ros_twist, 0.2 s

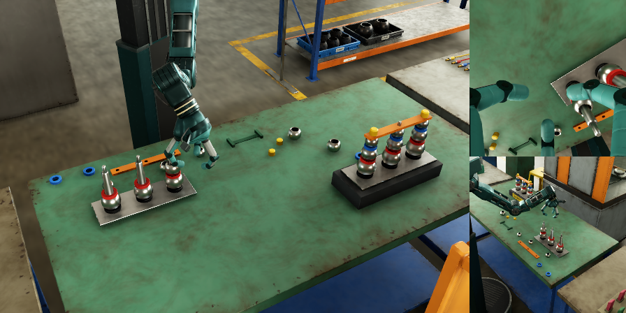R 448 -414 986, -1 0 -100, -100 0 1, 54, tips 0 -35 140, 31 18 140, -31 18 140. Base. Camera 1148 -1167 1806, -47 63 -62, 80 60 0

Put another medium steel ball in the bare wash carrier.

twist: {linear: {x: 0.125, y: 0.198, z: -0.051}, angular: {x: -0.01, y: -0.04, z: 0.51}}
gripper: {position: 0.054}
thumb: {thumb_x: 0.000, thumb_y: 0.000, thumb_z: 0.000}
index: {index_x: 0.000, index_y: 0.000, index_z: 0.000}
middle: {middle_x: 0.000, middle_y: 0.000, middle_z: 0.000}
cmd_vel: {linear: {x: 0.000, y: 0.000}, angular: {z: 0.00}}
